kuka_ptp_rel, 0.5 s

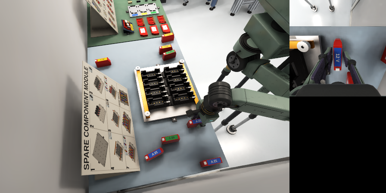R joints -103 104 73 121 69 97 -21, 525 248 905, 0 0 -100, 1 100 0, 32. Torso joints 577. Base. Camera 805 451 1596, -8 -48 -87, -98 19 -2

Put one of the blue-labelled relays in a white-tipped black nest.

PTP_REL {A1 0.09, A2 0.23, A3 0.13, A4 0.19, A5 0.30, A6 -0.05, A7 -0.21}
GRIP(12.9)
